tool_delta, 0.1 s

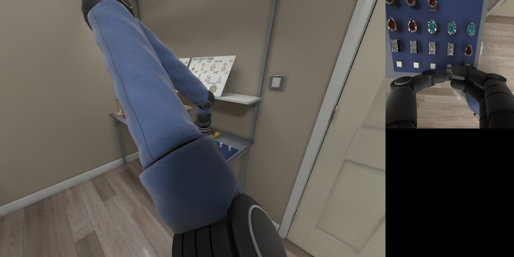R 70 487 722, 6 100 6, 71 0 -70, 7, tips 0 -17 159, 15 12 160, -15 12 160. Base. Head -72 22. Camera 1284, 0 39 92, 100 0 0

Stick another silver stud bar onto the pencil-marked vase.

R499470483493517501493t500505497i500495498m500495498 B500500500 E500500
